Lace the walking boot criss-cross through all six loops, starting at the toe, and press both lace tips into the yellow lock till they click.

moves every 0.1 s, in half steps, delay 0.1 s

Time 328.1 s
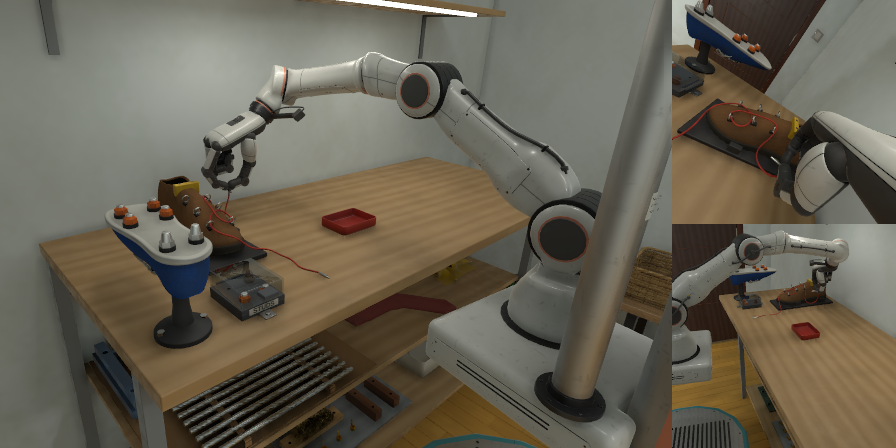C522 R442593520493600495418491443000t524559654i526579656m510564592r486560581l469559574e546524476

R538540544508498490500
R536540540506496492500
R538536536506494495500
R537534532
R530534521500496500500
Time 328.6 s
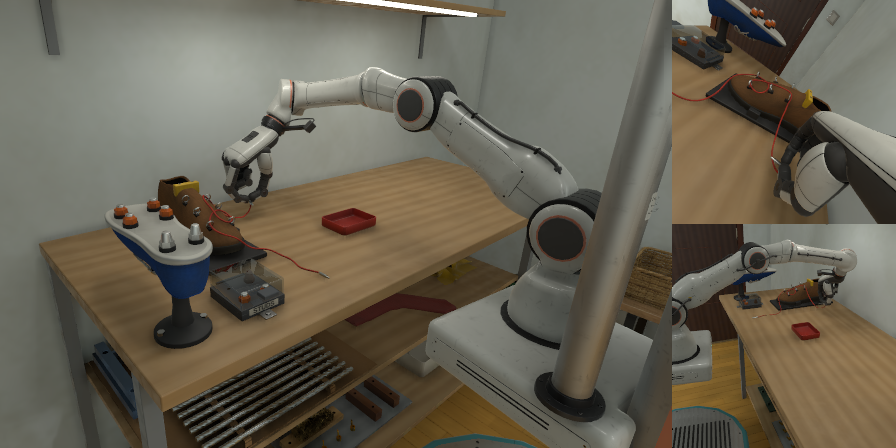C522 R452605531500600500420500440000t524559654i526579656m510564592r486560581l469559574e547529481

R521536511
R514532501
R513522491501500499500
R513514485
R515506481
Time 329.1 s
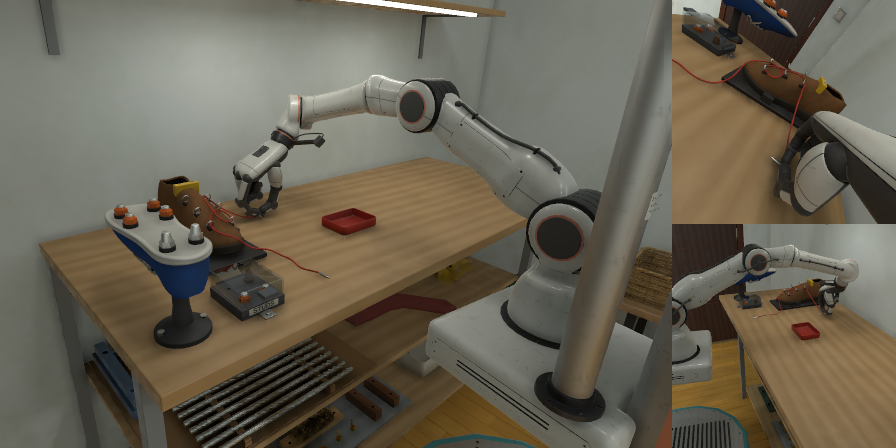C522 R457613532500600500421500439000t524559654i526579656m510564592r486560581l469559574e548527481

R515504481
R513500485
R509500489
R507500493
hold
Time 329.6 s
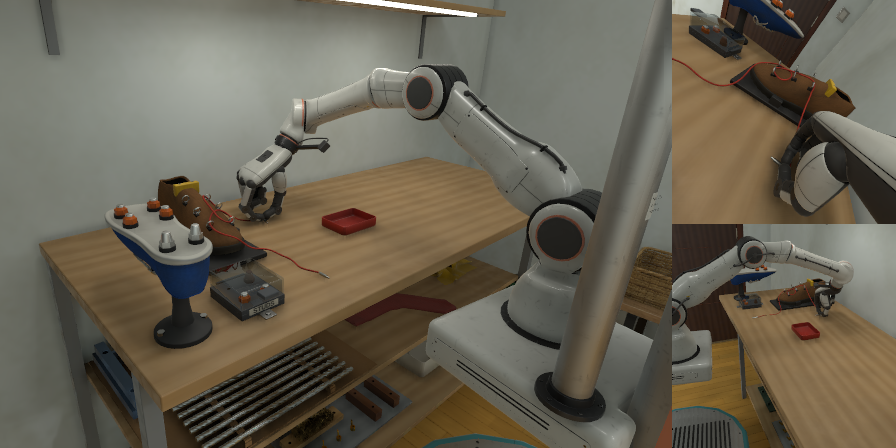C522 R459615529500600500421500439000t524559654i526579656m510564592r486560581l469559574e550522479

hold
hold
hold
hold
hold
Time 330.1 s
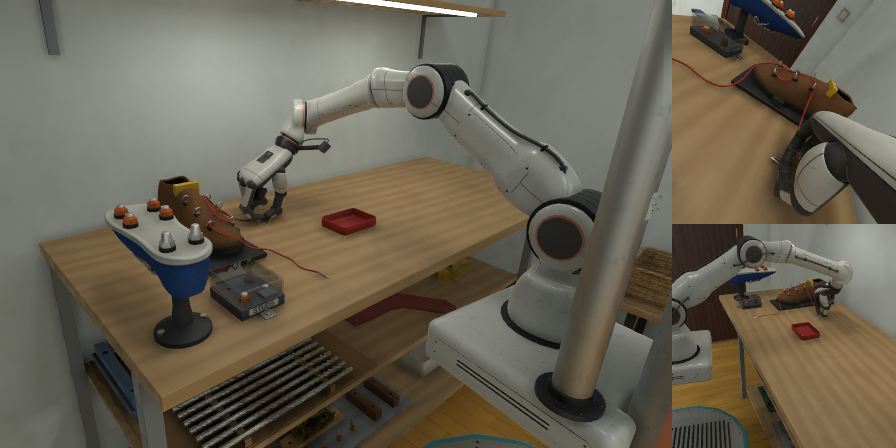C522 R460615528500600500421500439000t524559654i526579656m510564592r486560581l469559574e550522479

hold
hold
hold
hold
hold
R503498494500494500500
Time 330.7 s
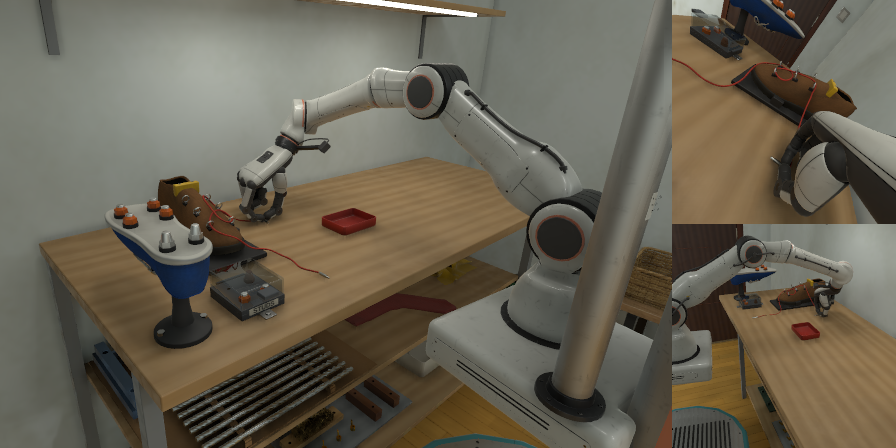C522 R460615528500600500421500439000t524559654i526579656m510564592r486560581l469559574e550522479

R505496490500488500500
R504496483500478500500
R504496480500472500500
R504500478500470500500
R505500479499472499500
